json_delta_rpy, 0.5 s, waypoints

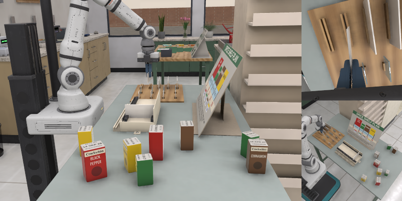R 427 176 92, 0 1 -100, 99 -17 0, 2. Base. Camera 509 -1327 418, -5 95 -30, 100 4 -2

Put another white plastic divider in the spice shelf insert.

{"arm": {"position": {"x": -16.9, "y": -187.6, "z": 16.1}, "rotation": {"roll": -0.2, "pitch": -0.1, "yaw": -34.2}, "grip": 0.00}}
